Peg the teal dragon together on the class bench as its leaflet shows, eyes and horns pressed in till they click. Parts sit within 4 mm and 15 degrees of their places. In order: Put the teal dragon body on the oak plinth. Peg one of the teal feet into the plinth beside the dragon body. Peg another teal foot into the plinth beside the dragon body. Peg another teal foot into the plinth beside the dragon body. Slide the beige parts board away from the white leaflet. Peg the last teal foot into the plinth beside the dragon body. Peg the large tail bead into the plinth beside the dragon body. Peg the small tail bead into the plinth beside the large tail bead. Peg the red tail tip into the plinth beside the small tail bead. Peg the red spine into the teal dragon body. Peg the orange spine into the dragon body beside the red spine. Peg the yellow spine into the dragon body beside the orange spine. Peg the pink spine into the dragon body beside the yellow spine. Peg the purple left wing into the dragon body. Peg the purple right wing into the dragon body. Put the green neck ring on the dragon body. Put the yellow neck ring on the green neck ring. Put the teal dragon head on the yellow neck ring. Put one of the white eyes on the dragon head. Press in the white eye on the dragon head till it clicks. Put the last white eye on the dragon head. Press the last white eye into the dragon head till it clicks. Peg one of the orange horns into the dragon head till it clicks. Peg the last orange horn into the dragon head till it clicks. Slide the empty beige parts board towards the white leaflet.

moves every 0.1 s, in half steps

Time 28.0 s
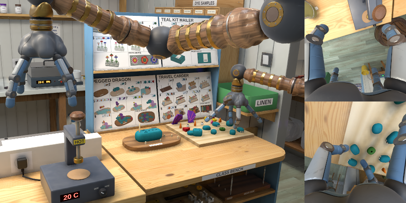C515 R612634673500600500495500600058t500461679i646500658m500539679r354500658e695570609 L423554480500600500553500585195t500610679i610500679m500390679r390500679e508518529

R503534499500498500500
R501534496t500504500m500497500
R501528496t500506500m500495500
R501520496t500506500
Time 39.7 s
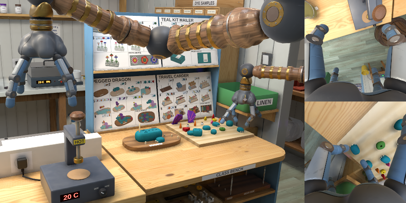C515 R626635683500600500448500585059t500461679i646500657m499539679r355500659e706552617 L423554480500600500553500585195t500610679i610500679m500390679r390500679e507518529

R501534496
R501534496t500503500m501497500
R501530496t500505500m501495500
R501522496m500495500
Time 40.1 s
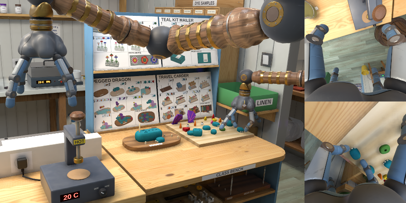C515 R626643683500600500448500585054t500463679i646500657m500537679r355500659e704555616 L423554480500600500553500585195t500610679i610500679m500390679r390500679e507518529

Rt500505500m500494500
R501500498t500505500m500494500
Rt500505500m500494500
Rt500505500m500494500
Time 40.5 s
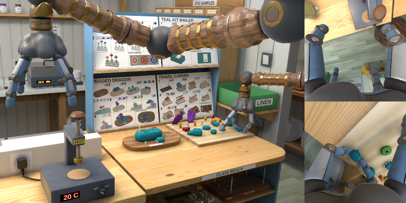C515 R626644683500600500448500585044t500469679i646500657m500532679r355500659e704556615 L423554480500600500553500585195t500610679i610500679m500390679r390500679e507518529

Rt500501500m500497499
Rt500502499i497500503m500496498r501500501
Ri496500504r502500502
Ri495500504m500497498r503500502
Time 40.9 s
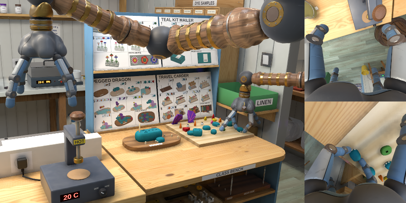C515 R626644683500600500448500585041t500470679i645500658m500530679r356500659e704556615 L423554480500600500553500585195t500610679i610500679m500390679r390500679e507518529

R501494496i494500505
R497476495
R491456495500502500500i496500503m500498499r504500503e502482515
R476440490500504500500
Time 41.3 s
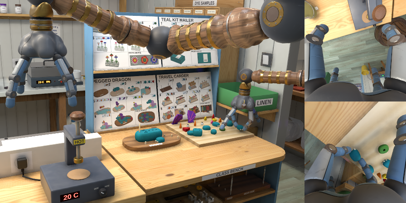C515 R625639683500600500448500586040t500470679i638500664m500530678r359500662e705554616 L423554480500600500553500585195t500610679i610500679m500390679r390500679e507518529

R460430486500508500500
R445426481500516500500
R432432477500522500500
R417452472500524500500t500502499r501500501e448502538
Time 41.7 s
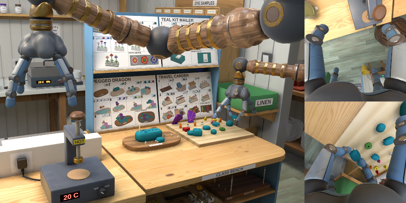C515 R613624680500600500459499591040t500470679i636500665m500530678r363500664e701552621 L423554480500600500553500585195t500610679i610500679m500390679r390500679e507518529

R406472471500524500500
R403486470498526499500
R403494468500526500500
R402498465500524500500e421522526
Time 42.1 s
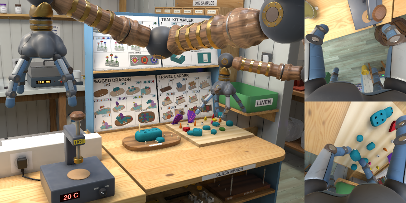C515 R595620674500600500475500597040t500470679i636500665m500530678r363500665e686556628 L423554480500600500553500585195t500610679i610500679m500390679r390500679e508518529

R403498468500524500500e419518525
R403498468501526503500e416518522
R401498467501526503500e415516518
R401498467502524501500t500502499e409514516
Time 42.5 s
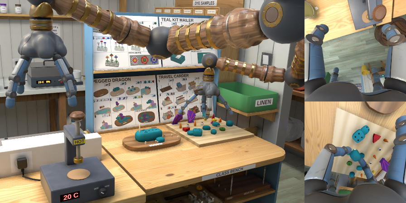C515 R570620667500600500498500600040t500470679i636500665m500530678r363500665e668560633 L423554480500600500553500585195t500610679i610500679m500390679r390500679e508518530

R403498468502524501500e408510513
R403498468501524503500e409508511
R403498468501524503500e407506509
R403498468502524501500e406502505
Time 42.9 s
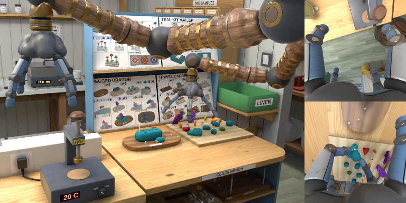C515 R548621660501600500517500599040t500470679i636500665m500530678r363500665e648562635 L423554480500600500553500585195t500610679i610500679m500390679r390500679e508518530

R403498468501526503500e405498502
R403498468501526503500e406496500
R403496468501524503500e404492498
R403496468501524503500e404488493
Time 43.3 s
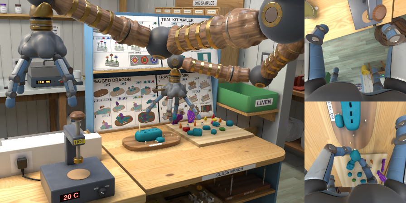C515 R526621654501600499536500593040t500470679i636500665m500530678r363500665e628561635 L423554480500600500553500585195t500610679i610500679m500390679r390500679e508518530

R403496470501524503500e403486489
R403496470501524503500e402482486
R403498468501524503500e401478482
R403498468503526503500e402474480
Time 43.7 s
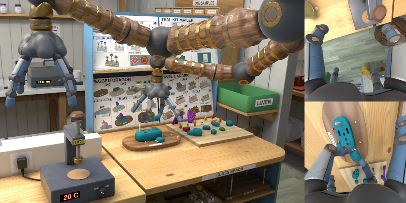C515 R504621647501600499554501584040t500470679i636500665m500530678r363500665e607557632 L423554480500600500553500585195t500610679i610500679m500390679r390500679e508518530

R403498470503526503500
R408514472501524503500
R422532476501522503500
R455550484503516503500
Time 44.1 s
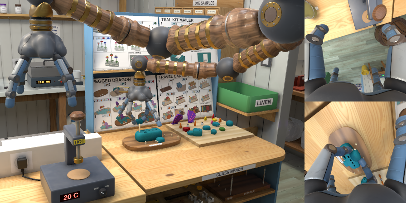C515 R483625641501600499569500572040t500470679i636500665m500530678r363500665e587552625 L423554480500600500553500585195t500610679i610500679m500390679r390500679e508518530

R487560496503508503500
R502554501
R504538501
R504518501501500503500
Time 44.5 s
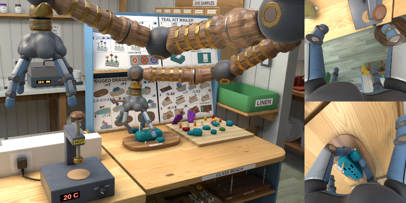C515 R481636640501600500572500570040t500470679i636500665m500530678r363500665e584555620 L423554480500600500553500585195t500610679i610500679m500390679r390500679e508518530

hold
hold
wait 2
R503498499
hold
